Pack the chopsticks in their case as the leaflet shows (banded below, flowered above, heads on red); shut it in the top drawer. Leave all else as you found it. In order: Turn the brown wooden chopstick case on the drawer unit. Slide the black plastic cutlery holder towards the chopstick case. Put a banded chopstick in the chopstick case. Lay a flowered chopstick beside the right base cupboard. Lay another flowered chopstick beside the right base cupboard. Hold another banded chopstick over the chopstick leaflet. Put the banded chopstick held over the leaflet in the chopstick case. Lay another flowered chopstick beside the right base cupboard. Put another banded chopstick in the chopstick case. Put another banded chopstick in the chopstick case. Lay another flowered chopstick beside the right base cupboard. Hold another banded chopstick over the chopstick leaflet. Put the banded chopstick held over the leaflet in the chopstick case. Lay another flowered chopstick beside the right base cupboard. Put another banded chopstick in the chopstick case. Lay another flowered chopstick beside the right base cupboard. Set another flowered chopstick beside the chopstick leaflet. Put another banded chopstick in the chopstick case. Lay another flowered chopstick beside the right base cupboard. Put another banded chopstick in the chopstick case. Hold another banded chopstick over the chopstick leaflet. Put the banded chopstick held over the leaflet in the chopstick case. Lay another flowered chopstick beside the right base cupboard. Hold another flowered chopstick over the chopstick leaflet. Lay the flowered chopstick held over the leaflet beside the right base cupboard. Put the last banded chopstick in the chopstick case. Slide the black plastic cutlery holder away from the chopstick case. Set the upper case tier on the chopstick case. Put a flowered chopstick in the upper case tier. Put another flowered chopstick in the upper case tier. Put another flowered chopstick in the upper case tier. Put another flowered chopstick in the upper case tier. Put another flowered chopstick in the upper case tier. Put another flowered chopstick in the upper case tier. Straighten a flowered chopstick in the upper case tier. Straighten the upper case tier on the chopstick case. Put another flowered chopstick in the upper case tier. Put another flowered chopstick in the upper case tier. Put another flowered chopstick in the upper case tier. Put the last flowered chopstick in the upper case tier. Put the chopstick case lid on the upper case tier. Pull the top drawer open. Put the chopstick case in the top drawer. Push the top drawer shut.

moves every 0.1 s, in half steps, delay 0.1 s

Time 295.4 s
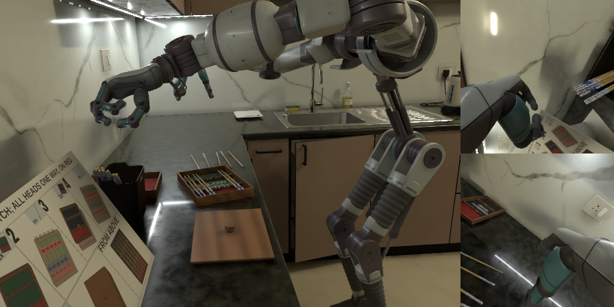C516 R460553674500600501402500482119t521486652i530630654m506630654e551531768 L433539463481568429597524497002t525458633i527425635m509446593e576481465

hold
hold
L490522522503492492500
L479544544503486485500e434494543
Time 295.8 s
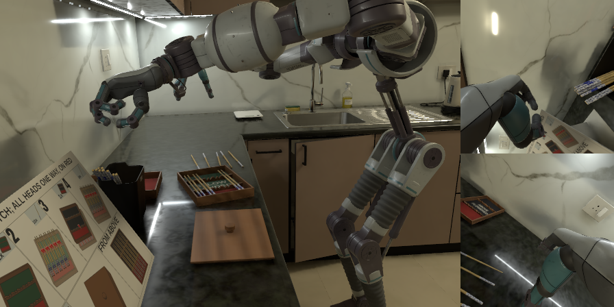C516 R460553674500600501402500482119t521486652i530630654m506630654e551531768 L433539463481568429597524498002t525458633i527425635m509446593e576481465

L468556560503482481500
L467552558503480481500
L475548550505482482500
L482536539504486486500
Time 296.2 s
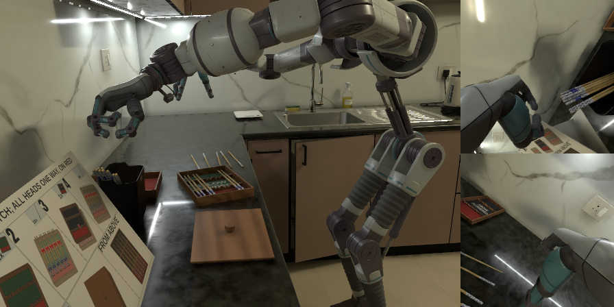C516 R460553674500600501402501482119t521486652i530630654m506630654e551531768 L429549473498571429599513510002t525458633i527425635m509446593e561482475

L488524526503490492500
L492518519502494494500
L494512513500496496500
L496508507
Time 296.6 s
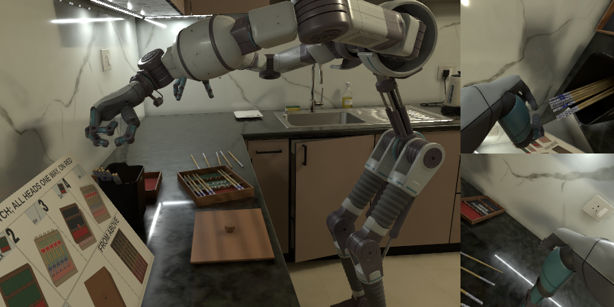C516 R460553674500600501402500482119t521486652i530630654m506630654e551531768 L426555479509572431598505517002t525458633i527425635m509446593e552484482

hold
hold
hold
hold
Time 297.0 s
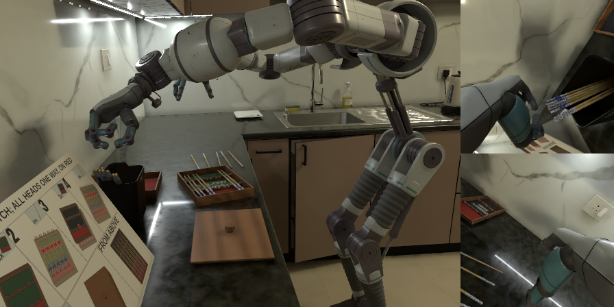C516 R460553674500600501402500482119t521486652i530630654m506630654e551531768 L425556480510572431598504518002t525458633i527425635m509446593e550485484

hold
L506510502498512511500t500499500e520498480
L511518502496522521500t500497499i500503499m500500498
L517524499497528527500t499500500i500501500m499500500
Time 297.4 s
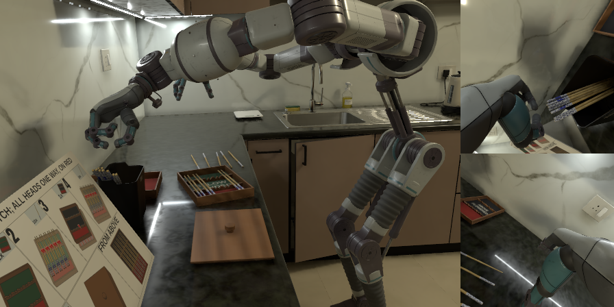C516 R460553674500600501402501482119t521486652i530630654m506630654e551531768 L425557480506572430599506516002t525458633i527425635m509446593e552484482

L517524499499528528500t500498499i501502499m500500499
L516526498497528527500t500498499i500502499m500500496
L513526501497528527500t500500501i500500501m500500501
L513528501496530528500
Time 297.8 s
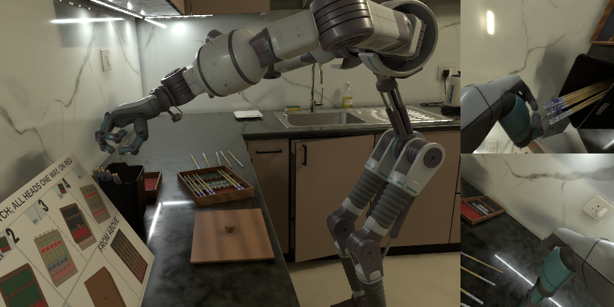C516 R460553674500600501402500482119t521486652i530630654m506630654e551531768 L427561480480569430597525497000t524456632i527427634m509446591e563489472

L514526500496530528500m500500503e554542461
L516528498496530528500e557544463
L516526498498530529500e551550469
L514526497498528529500
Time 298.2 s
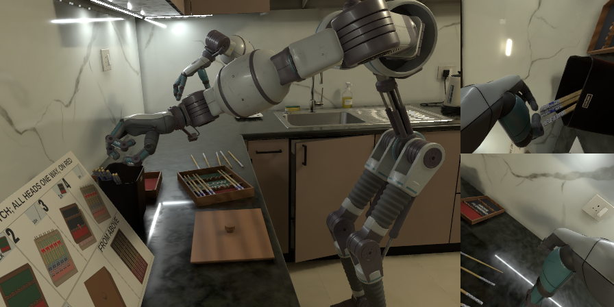C516 R460553674500600501402500482119t521486652i530630654m506630654e551531768 L429566481454560435588542477000t524456633i527427636m509446592e574497464

L514528497496530528500
L512528496496530528500
L512528496496530528500
L508528495497526527500
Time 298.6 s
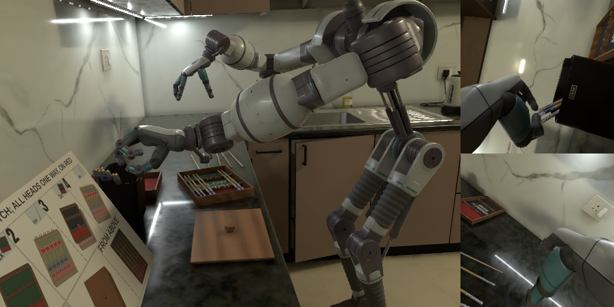C516 R460553674500600501402500482119t521486652i530630654m506630654e551531768 L431570481431548445571557460000t524456633i527427636m509446592e583508459

L503526492498522522500
L492522490499514513500
L484518487498508506500
L480514487e479506510
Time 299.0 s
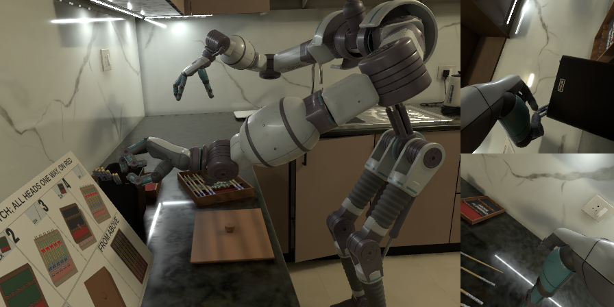C516 R460553674500600501402500482119t521486652i530630654m506630654e551531768 L430575480418536456556566450000t524456633i527427636m509446592e586517459

L481512485
L487506491
L495504497
hold
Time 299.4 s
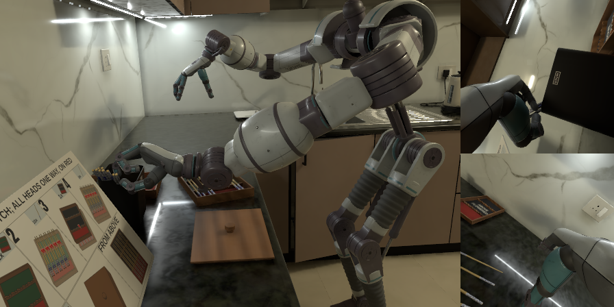C516 R460553674500600501402500482119t521486652i530630654m506630654e551531768 L427577477417535457554566448000t524456633i527426636m509446592e583518461

hold
hold
Li500501499
hold
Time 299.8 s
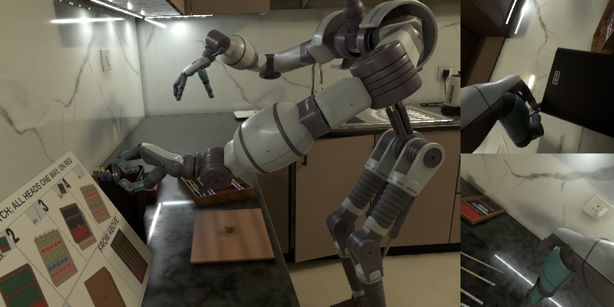C516 R460553674500600501402500482119t521486652i530630654m506630654e551531768 L427577477417535457554566449000t524456633i527426636m509446592e583518461

Lt500496500
Lt500495500
hold
Lt500496500
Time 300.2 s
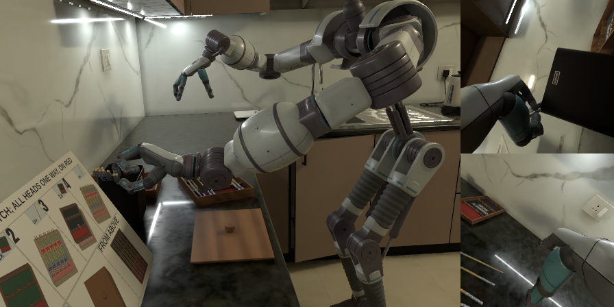C516 R460553674500600501402500482119t521486652i530630654m506630654e551531768 L427577477417535457554566449000t524454633i527427635m509446592e583518461

Lt500496500
Lt500501500
Lt500500499i500503499m500500498
Lt500500498m500501496
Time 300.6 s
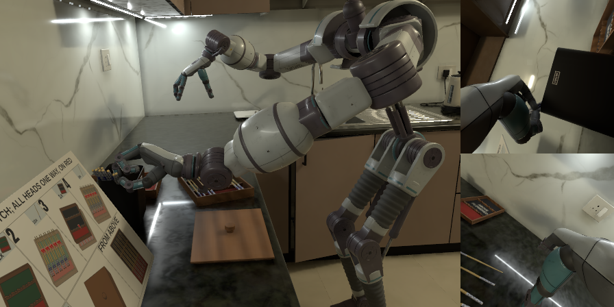C516 R460553674500600501402500482119t521486652i530630654m506630654e551531768 L427577477417535457554566449000t524450633i527426635m509446592e583518461

Lt500498499i500504499
Lm500500496
Lm500500496
Lm500500496
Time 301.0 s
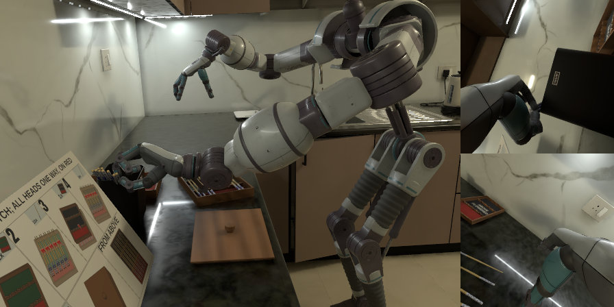C516 R460553674500600501402500482119t521486652i530630654m506630654e551531768 L427577477417535457554566449000t524451632i527428635m509447588e583518461

Lt501498499i501503499m500500496
L500498496m500500497
L501490487m500499497
L503484481t500498499
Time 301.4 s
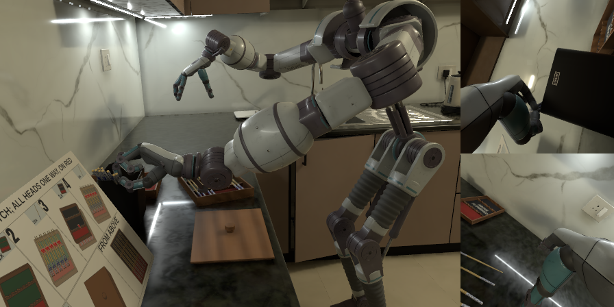C516 R460553674500600501402500482119t521486652i530630654m506630654e551531768 L427577477417535457554566449000t524450633i527429635m509446583e583518460

L504480479m500499498
L506474476501498498500i500502499m500499499
L506464466500496496500
L506454454500494496500e523470486
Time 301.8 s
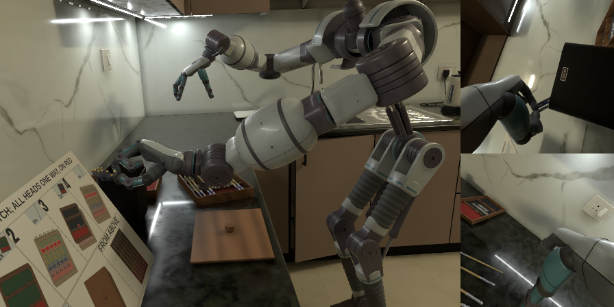C516 R460553674500600501402500482119t521486652i530630654m506630654e551531768 L428573473417535456555566449000t524450632i528429635m509445581e586516459

L508448448500494493500e526464486
L508450451500494493500e526468486
L508456458502494494500e524476489
L505472470502496494500e517484492
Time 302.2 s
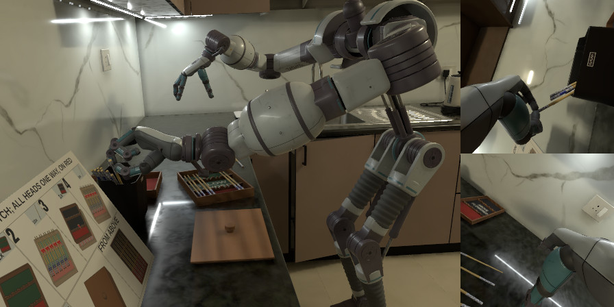C516 R460553674500600501402500482119t521486652i530630654m506630654e551531768 L429563463421539453560564451000t524450632i527429635m509445581e591510456

L502474475e510484495
L503488485
L501488491500498500500
L500496496501498498500
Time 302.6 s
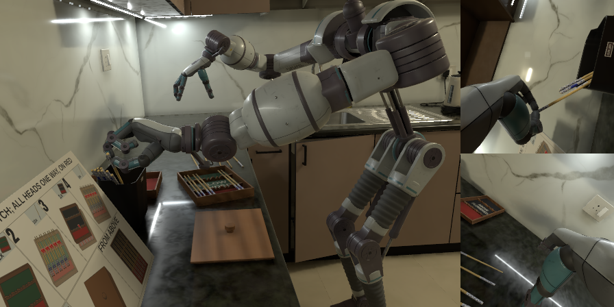C516 R460553674500600501402500482119t521486652i530630654m506630654e551531768 L430558457423541452562562453000t524450632i527429635m509445581e594507455

hold
hold
L500500500
hold
L501484487499498497500
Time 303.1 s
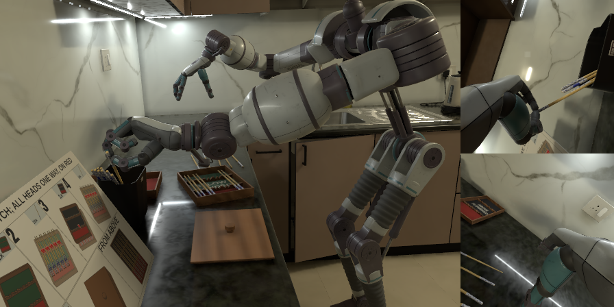C516 R460553674500600501402500482119t521486652i530630654m506630654e551531768 L430557457423542451563562454000t524450632i527429635m509445581e594507455

L506458461500496496500
L508436441502492494500
L512432434502492489500e520460491
L510432437501494491500e520452494
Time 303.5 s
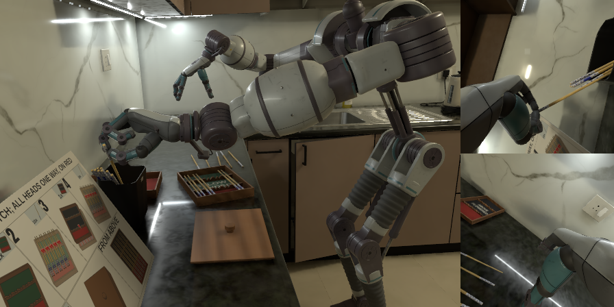C516 R460553674500600501402500482119t521486652i530630654m506630654e551531768 L431550450426544449566561456000t524450632i527429635m509445581e597503453

L509432434502494494500e518462495
L509438439e515474495
L508452451
L506460461
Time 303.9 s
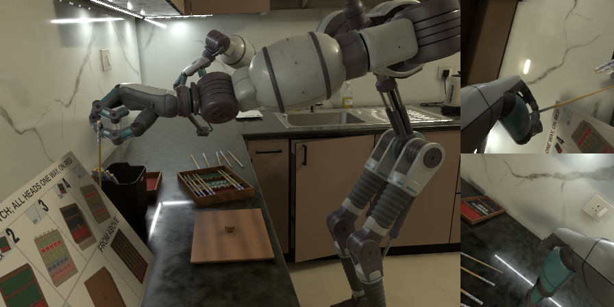C516 R460553674500600501402500482119t521486652i530630654m506630654e551531768 L433537437430548447571558459000t524450632i527429635m509445581e601496452

L504470472t501498500
L503480481
L500488488i500502499
L500494496
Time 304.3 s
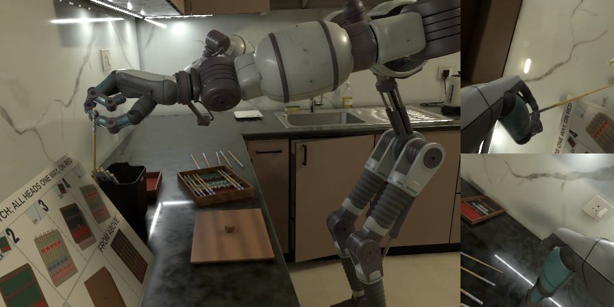C516 R460553674500600501402500482119t521486652i530630654m506630654e551531768 L434530430430548447571558459000t525450633i527429635m509445581e603495452

Li500503499
L500500500
hold
hold
